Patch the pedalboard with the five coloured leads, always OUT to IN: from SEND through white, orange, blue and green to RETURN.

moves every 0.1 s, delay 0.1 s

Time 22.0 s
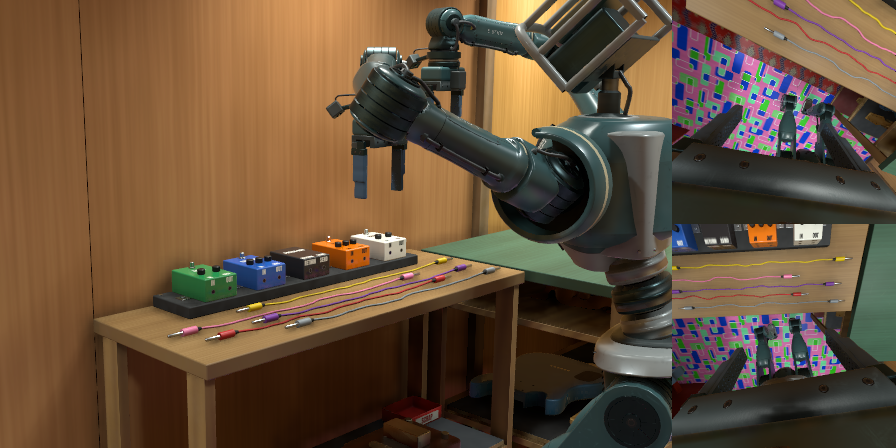C511 R559537694501600500558500582110e627495721 L522557617500600501558499582110e519516543

hold
B501502499
B502507495
B504513490
B507520485
B509525481
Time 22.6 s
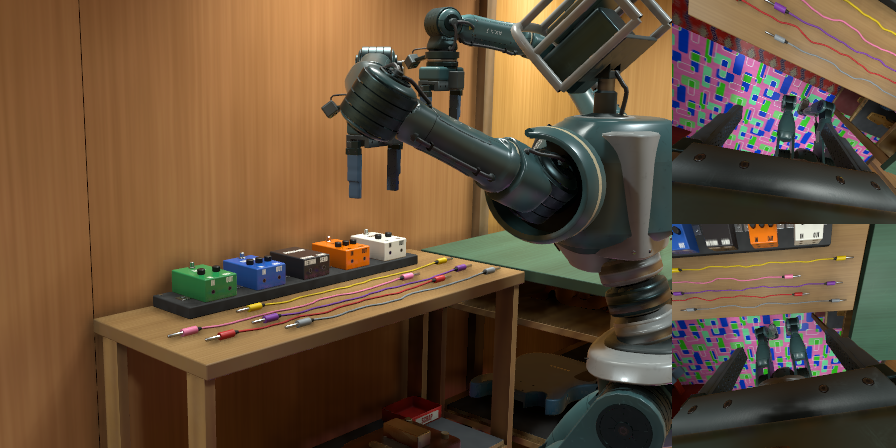C511 R557536693500600500559500581110e626495719 L519557617500600501559499580110e515516543

B510529479
B511532477
B512533476
B512532476
B511530477
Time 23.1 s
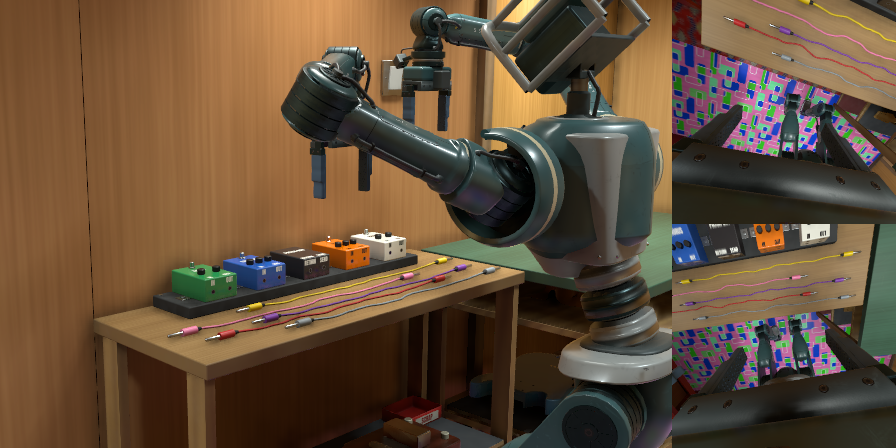C511 R549536689501600500566500575110e621495709 L504557616500600501566499575110e495516543

B509528479
B508523483
B506518487
B504511491
B502505496
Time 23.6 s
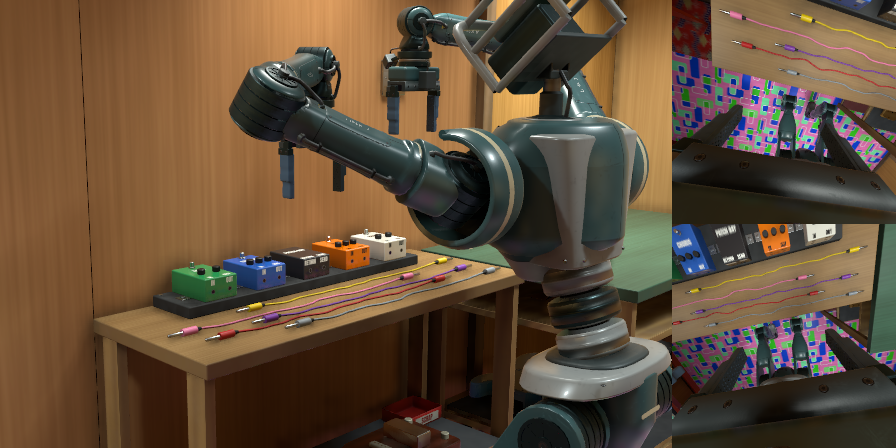C511 R543537686501600500571500570110e615495701 L493557616501600501571499570110e478516544

hold
hold
hold
hold
R501504501500503500460 L498503499500497500460
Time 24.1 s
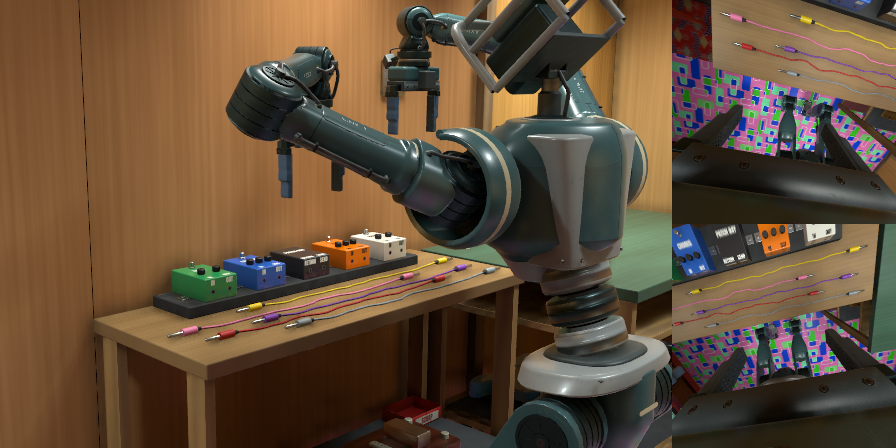C511 R543537686501600500571500570110e615495700 L493557616500600501571499570110e477516544

R502509503500506500460 L495507499500494500460
R504517506501510500460 L491512498500490501460
R506522509501514500460 L488516498500487501460
R507526510501517500460 L486518497500484501460
R507527511501518500460e509504504 L485519497500483502460
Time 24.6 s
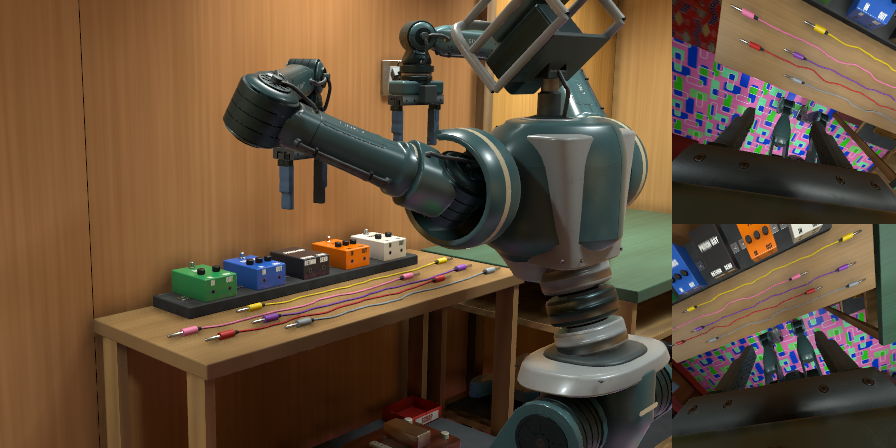C511 R545545689501600501583499556078e617497702 L488563615499600501558500582073e476518543

R507527510501518500460e509503503 L484520497500483502460
R507527510502518500460 L485519496500483502460
R507528510502518500465 L485519496500482501500
R507528510501518500500 L485519497500482501500e499505497
R507528511501518500500 L485519497500483502500e500503497
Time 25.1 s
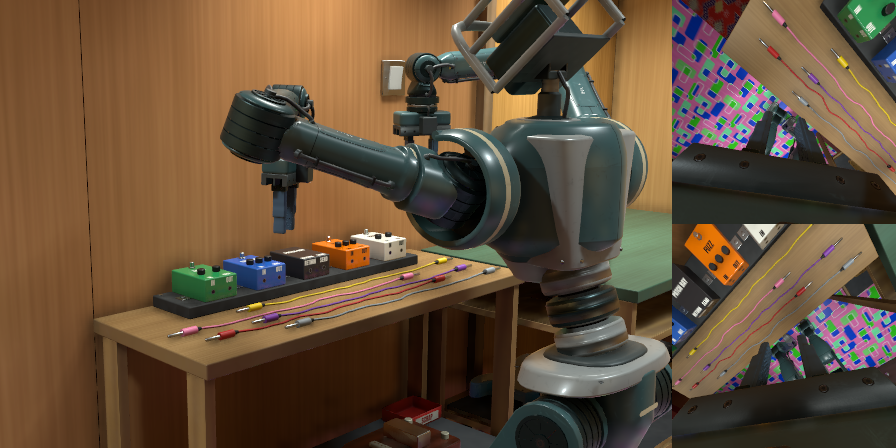C511 R549561694502600503597498524033e621500705 L480574614497600500527501596028e475523540

R508528511501518500500 L485518496500483502500
R508528510501519500500 L484518496500483502500
R507527510502518500500 L485519497500483501500
R507527510502517500500e502511508 L485519497500483501500
R507527510501518501500e503515511 L485519496500482502500
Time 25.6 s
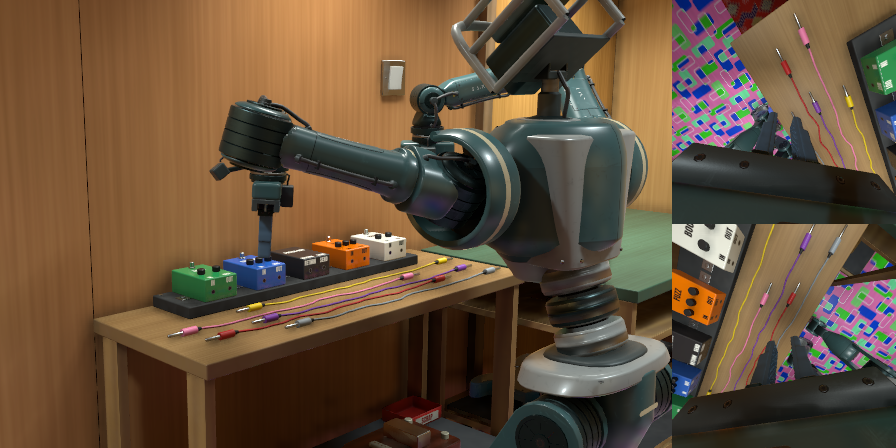C511 R553576700503600505599497489020e623503708 L471584612495600498494501600020e474527539

R508528510501519501500e503519512 L485519496500482502500
R507528510502518500500e502520511 L485519497500483502500
R507528510501518500500e502522511 L485519497500483501500
R507528510501518500500e503520510 L485519497500483501500e497511501
R508528511501518500500e503519509 L485520496500483502500e497512502
